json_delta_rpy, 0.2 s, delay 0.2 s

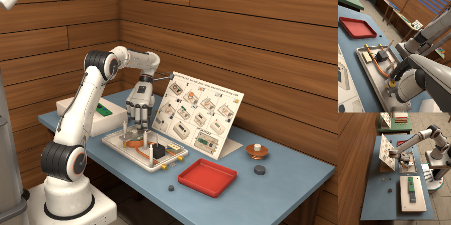R 557 175 78, 1 -1 -100, -87 -49 0, 32, tips 21 40 176, 33 93 178, 9 93 178, -14 57 94, -30 56 84. Base. Camera -384 -929 787, 64 65 -41, 72 -70 2

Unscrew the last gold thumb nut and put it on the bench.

{"arm": {"position": {"x": -0.2, "y": -0.6, "z": -1.0}, "rotation": {"roll": -0.1, "pitch": 0.0, "yaw": -15.0}, "grip": 0.16, "thumb": {"thumb_x": 0.1, "thumb_y": 1.7, "thumb_z": 0.0}, "index": {"index_x": 0.0, "index_y": -1.3, "index_z": 0.6}, "middle": {"middle_x": 0.0, "middle_y": -1.8, "middle_z": 0.0}}}
